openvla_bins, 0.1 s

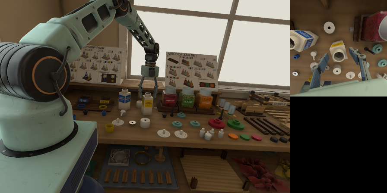R 17 -11 898, -8 94 34, 96 -2 28, 80. Base. Camera 1289, 8 -93 -35

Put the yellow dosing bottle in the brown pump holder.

127 133 130 128 128 128 148 128 128 128
